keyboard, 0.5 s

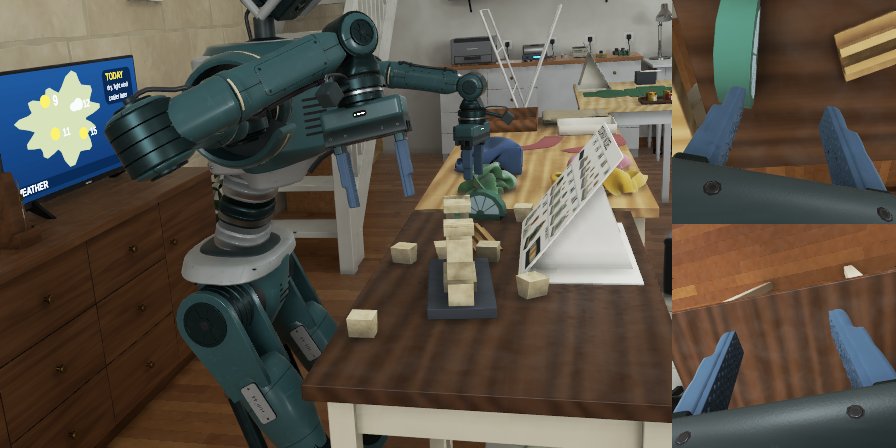R 42 232 1009, 13 96 -23, -95 19 24, 66. L 307 393 1861, -1 100 -1, -53 -1 -85, 56. Base. Camera 522, -2 26 97, 100 7 0

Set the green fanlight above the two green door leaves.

L> d8 f20 w38 q5
